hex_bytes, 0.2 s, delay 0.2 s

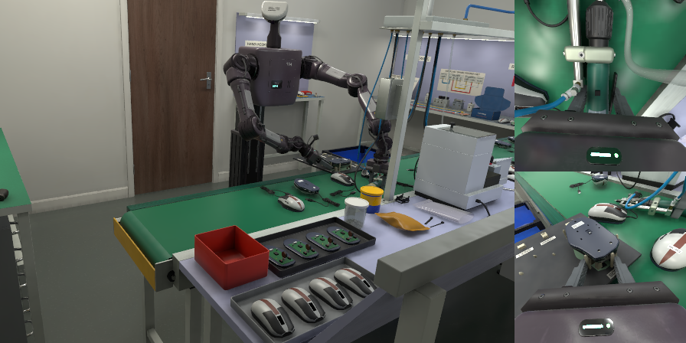R 407 614 2002, 87 49 -2, -2 -1 -100, 49. L 587 626 1752, 0 100 -3, 79 -2 -61, 45. Base. Camera 642, 2 32 95, 100 -6 0

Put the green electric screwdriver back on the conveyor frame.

800800800800800800A3E8008008008008008009E6800800800
